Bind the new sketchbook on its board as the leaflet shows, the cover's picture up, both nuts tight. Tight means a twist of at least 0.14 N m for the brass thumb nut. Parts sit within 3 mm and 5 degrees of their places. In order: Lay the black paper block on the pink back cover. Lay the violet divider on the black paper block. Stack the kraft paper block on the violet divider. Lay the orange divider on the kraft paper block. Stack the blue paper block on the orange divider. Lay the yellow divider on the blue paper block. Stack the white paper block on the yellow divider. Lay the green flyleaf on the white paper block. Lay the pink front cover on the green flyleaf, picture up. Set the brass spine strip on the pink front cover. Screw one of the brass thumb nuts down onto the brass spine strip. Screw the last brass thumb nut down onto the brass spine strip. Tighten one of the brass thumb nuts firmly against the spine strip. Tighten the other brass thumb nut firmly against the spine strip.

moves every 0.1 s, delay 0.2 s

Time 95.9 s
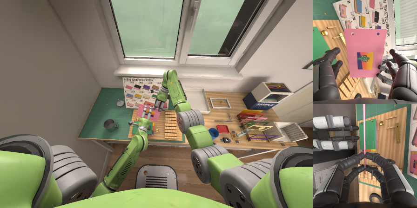C555 R502662352467586461504543590000t519494645i518506645m482506645r482494645e538607301 L481666344504543590533414539119t518567647i518433647m482433647r482567647e437640223 E502555

hold
hold
hold
hold
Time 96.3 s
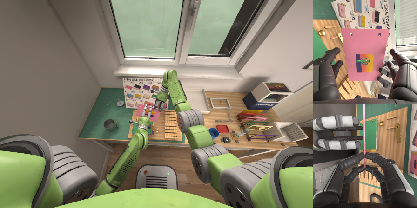C555 R502662352467586461504543590000t519494645i518506645m482506645r482494645e538607301 L481667345504542591533414539119t518567647i518433647m482433647r482567647e438641223 E502555

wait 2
L500500501
L501501503499500500500
L501502506498500500500
L501503507497500499500t500497500i500503500m500503500r500498500
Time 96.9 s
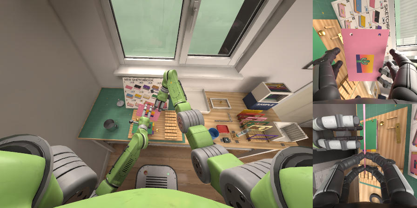C555 R502662352467586461504543590000t519494645i518506645m482506645r482494645e538607301 L481667346504543590533414539119t518567647i518433647m482433647r482567647e438641224 E502555

L501503506t500495500i500505500m500505500r500495500
L501501503i500505500m500505500
Lt500497500i500504500m500504500r500496500
Li500505500m500505500r500496500
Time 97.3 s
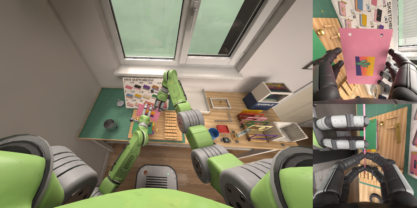C555 R502662352467586461504543590000t519494645i518506645m482506645r482494645e538607301 L482669349505545589532415541109t518563647i518437647m482438647r482563647e440642226 E502555

Lt500501500i500502500m500502500r500498500
Lt500497501i500507502m500507502r500492502
Lt500496501i500508502m500508502r500491502
hold
Lm500508501
hold
Rt500527482
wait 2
Rt500515493i500478488m500478488r500523488
Rt500501500i500499500m500499500r500501500
Rt500499500i500501500m500501500r500499500
Rt500499499m500501499r500499499
Rt500499499i500501499m500501499r500499499
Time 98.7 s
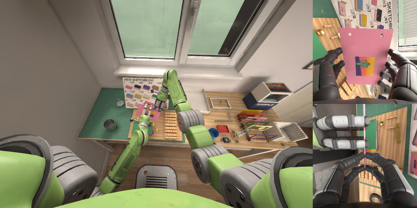C555 R502662352467586461504543590001t519492646i518509646m482508646r482492646e538607301 L482669349505545589532415541107t518562647i518440647m482439647r482562647e440642226 E502555

Rt500498500i500502500m500502500r500498500
Rt500490500i500509500m500510500r500491500
Rt500485501i500515501m500515501r500485501
Rt500484501i500516501m500516501r500484501
hold
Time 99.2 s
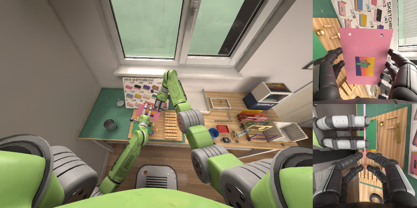C555 R502662352467586461504543590013t519485646i518514646m482514646r482486646e538607301 L482669349505545589532415541107t518562647i518440647m482440647r482562647e440642226 E502555

Rm500506500r500494500
hold
hold
hold
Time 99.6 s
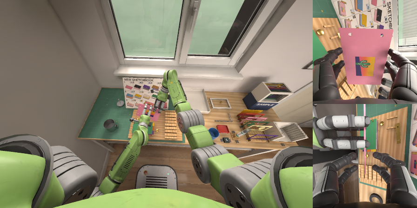C555 R502662352467586461504543590039t519472647i518527647m482528647r482472647e538607301 L482669349505545589532415541107t518562647i518440647m482440647r482562647e440642226 E502555

R502498500 L500499499
R504494502501500500500 L499499500
R511491504503500498500 L494499502499500500500
R520489505507500497500 L487499505498500500500
R530492506511500495500 L484501504494498500500
R538497505515500493500 L485506501489496499500
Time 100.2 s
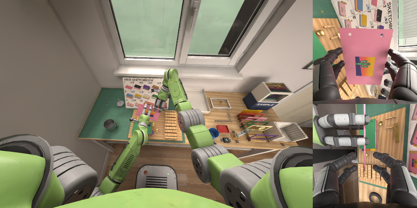C555 R504660354468587463505541591039t519472647i518528647m482528647r482472647e539606301 L481669349505546589532415542107t518562647i518440647m482440647r482562647e441641226 E502555

R543501504517499492500 L489512496482495498500
R545503505517499492500e513514474 L494516491476494498500e507502511
R547506506517499491500e513516475 L498519488472493497500e513501528
R550510507517500491500e513519475 L499521487470493497500e514500534
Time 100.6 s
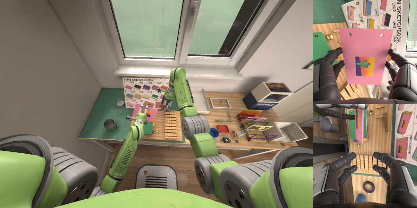C555 R521659357477596483507519598039t519472647i518528647m482528647r482472647e545611291 L474673350502562579528424559107t518562647i518440647m482440647r482562647e446641230 E502555

R553513507517500492500 L498521488470493497500
R554514507517499492500 L498521487471493498500
R552514506516499492500 L497521487470493498500
R546512505514500493500 L497521487470493497500
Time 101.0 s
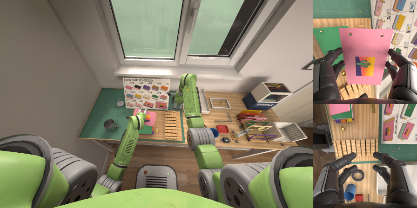C555 R542664361488599507508494600039t519472647i518528647m482528647r482472647e551621280 L473683344499588548518453586107t518562647i518440647m482440647r482562647e451642243 E502555

R535509504511500494500 L497522489473493497500
R521505503507500496500 L498524491478494498500
R509502501 L498524493484496499500
L498522495491498500500
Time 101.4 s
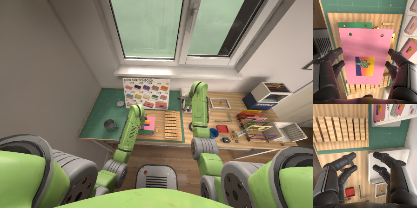C555 R557668364495597523506477597039t519472647i518528647m482528647r482472647e553626275 L472691339500599516509485598107t518562647i518440647m482440647r482562647e454641255 E502555

L499517497496499500500
L500510498
L500505499
hold
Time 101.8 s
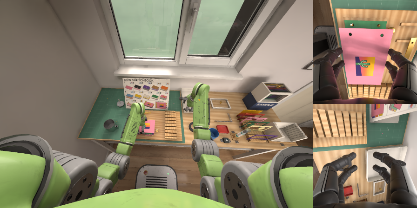C555 R560669364497597526506475597039t519472647i518528647m482528647r482472647e554626273 L472700336500600500505500600107t518562647i518440647m482440647r482562647e455640261 E502555

R500500499
hold
hold
hold
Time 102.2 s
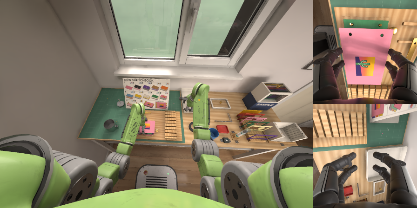C555 R560669364497597526506475597039t519472647i518528647m482528647r482472647e554626274 L472702336500600500505500600107t518562647i518440647m482440647r482562647e455641261 E502555

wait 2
L496500499
L492500499
L489502499
L488503499
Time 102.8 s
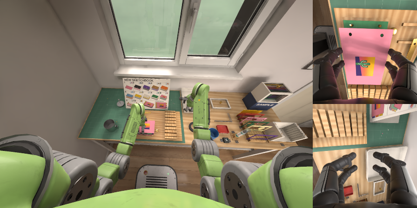C555 R560669364497597526506475597039t519472647i518528647m482528647r482472647e554626273 L470702336500600500505500600107t518562647i518440647m482440647r482562647e455641261 E502555

L491505498
L495506499
L498508499
L500508499t500497501i500505501m500505501r500493501
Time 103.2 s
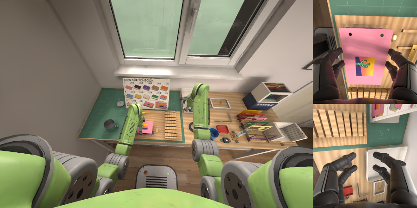C555 R560669364497597526506475597039t519472647i518528647m482528647r482472647e554626273 L467704336500600500505500600107t518562647i518440647m482440647r482562647e454641260 E502555

L500507499t500499500i500502500m500502500r500498500
L500505500t500501500i500499500m500499500r500501500
Lt500501500i500499500m500499500r500501500
L500499499t500502500i500498500m500498500r500502500
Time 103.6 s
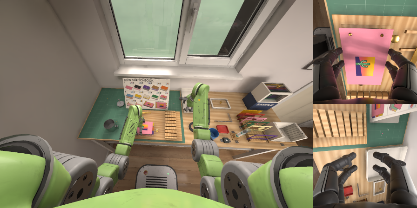C555 R560669364497597526506475597039t519472647i518528647m482528647r482472647e554626273 L467707336500600499505501600108t518563647i518439647m482439647r482563647e454641260 E502555

L500494499t500503500i500498500m500498500r500502500
L500489499t500503500i500497500m500496500r500503500
L500482499i500497500
L500478499i500497500
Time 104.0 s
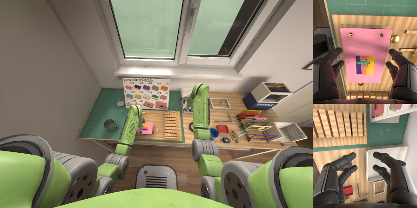C555 R560669364497597526506475597039t519472647i518528647m482528647r482472647e554626273 L467705336500600500505500600114t518567647i518436647m482436647r482566647e454641260 E502555

L500482499m500499500
L500489499
L500495499
hold
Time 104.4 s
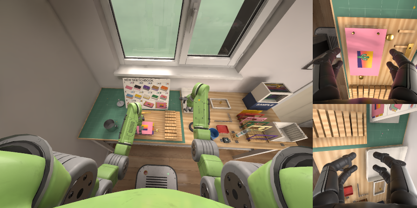C555 R560669364497597526506475597039t519472647i518528647m482528647r482472647e554626274 L467699336500600500505500600118t518567647i518433647m482433647r482567647e454640260 E502555

hold
hold
L499499499
R500498499e500501501 Le501503501
Re501504502 Le501506501
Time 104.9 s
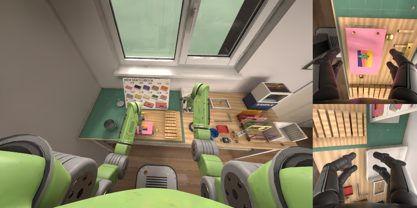C555 R560669364497597526506475597039t519472647i518528647m482528647r482472647e554626273 L467698336500600500505500600118t518567647i518433647m482433647r482567647e454640260 E502555

Re501506503 L500499499e501508502
Re501506503 Le501507502
Re501505502 Le501506502
Re500504502 Le501505502
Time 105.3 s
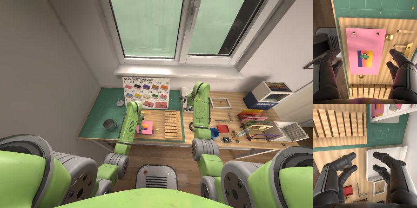C555 R560666364497597526506475597039t519472647i518528647m482528647r482472647e554625274 L467695336500600500505500600118t518567647i518433647m482433647r482567647e454639260 E502555

Re500503502 Le501504502
Re500502502 Le501503502
Re500502501 Le501502501
Re500501501 Le501502501
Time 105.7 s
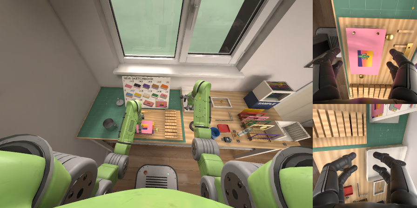C555 R560664364497597526506475597039t519472647i518528647m482528647r482472647e554625274 L467693336500600500505500600118t518567647i518433647m482433647r482567647e454640261 E502555

Re500504502 Le500506501
L500500499
hold
R499499499
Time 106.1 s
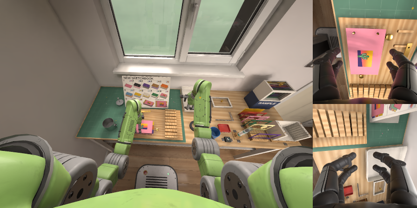C555 R560662364497597526506475597039t519472647i518528647m482528647r482472647e554625275 L467691336500600500505500600118t518567647i518433647m482433647r482567647e454640261 E502555

hold
hold
hold
hold
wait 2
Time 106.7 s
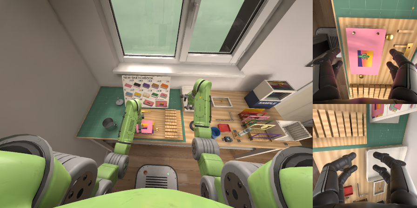C555 R560662364497597526506475597039t519472647i518528647m482528647r482472647e554625275 L467691336500600500505500600118t518567647i518433647m482433647r482567647e454640261 E502555

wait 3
R500499499
hold
hold
L500495499
L500490499
L500486499
L500485499
L499489499
hold
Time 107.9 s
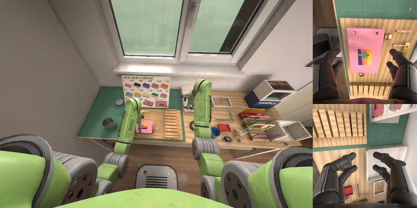C555 R560662364497597526506475597039t519472647i518528647m482528647r482472647e554625275 L467688336500600500505500600118t518567647i518433647m482433647r482567647e454638261 E502555

hold
L500499500
hold
hold
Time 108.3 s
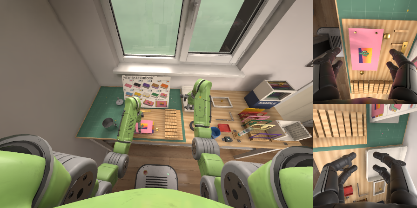C555 R560662364497597526506475597039t519472647i518528647m482528647r482472647e554625275 L467686336500600500505500600118t518567647i518433647m482433647r482567647e454638262 E502555

R500500499 L500500499
R500504499e500505501 L500504499e500505501
R500511499e500512501 L500511499e500512501
R499515499e500516501 L500516499e500517501
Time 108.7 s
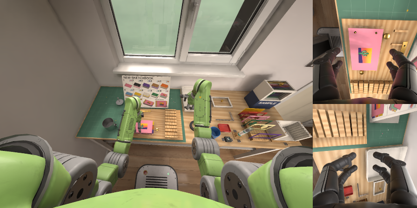C555 R560662364497597526506475597039t519472647i518528647m482528647r482472647e554625275 L467686336500600500505500600118t518567647i518433647m482433647r482567647e454638262 E502555

R499513499e500514501 L500514499e500514501
R500507499 Le500507501
hold
hold
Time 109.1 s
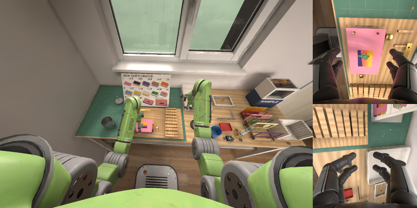C555 R560662364497597525506475597039t519472647i518528647m482528647r482472647e554624275 L467686336500600500505500600118t518567647i518433647m482433647r482567647e454638262 E502555

hold
hold
hold
Lt500501500i500499500m500499500r500501500
Lt500503500i500496500m500496500r500504500
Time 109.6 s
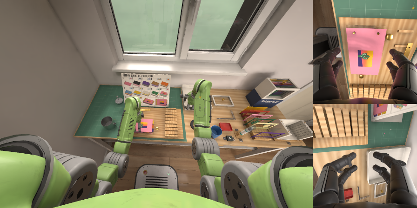C555 R560662364497597526506475597039t519472647i518528647m482528647r482472647e554625275 L467686336500600500505500600119t518568647i518433647m482433647r482567647e454638262 E502555

Lt500505500i500494500m500494500r500506500
Lt500505500i500495500m500495500r500505500
Lm500497500r500503500
hold
hold
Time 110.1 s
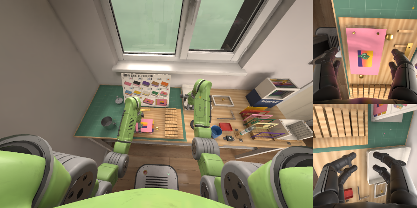C555 R560662364497597526506475597039t519472647i518528647m482528647r482472647e554625275 L467686336500600500505500600126t518574647i518426647m482426646r482574646e454638262 E502555

hold
L501499504t500497499i500503499m500503500r500497500
L502499510500499500500t500492499i500508499m500509500r500491500
L503498518500498500500t500489500i500511500m500512500r500488500
L504498525500497500500t500490500i500512500m500511500r500488500
L506497530500497500500t500492500i500512500m500511500r500488500
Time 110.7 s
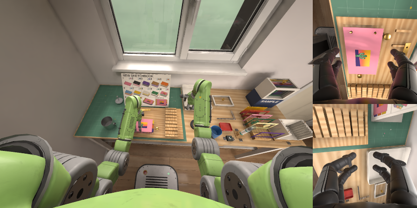C555 R560662364497597526506475597039t519472647i518528647m482528647r482472647e554625275 L468685340500600499504501600115t518565647i518435647m482435647r482565647e455637266 E502555

L506497532501497500500t500494500i500512500m500511500r500488500
L507497533501497500500t500495500i500512500m500511500r500488500
L506497532501497500500t500494500i500512497m500511499r500488497
L506496532501497500500t500493499i500512492m500511494r500488492
